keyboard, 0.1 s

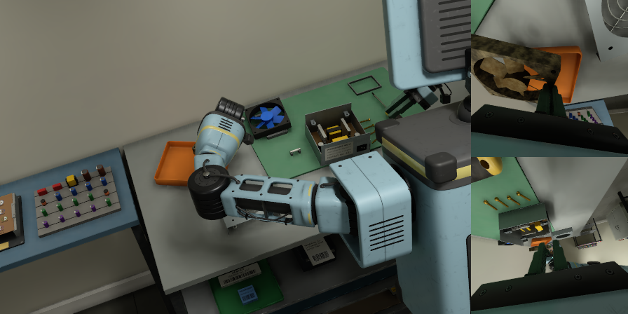R 314 1082 1178, -78 59 -20, 25 -1 -97, 14. L -225 1140 1139, -40 89 21, -46 0 -89, 4. Base. Camera 1235, -9 71 69, 99 13 0

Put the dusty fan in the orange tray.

L> a26 f6 s3 q4 j1 x4
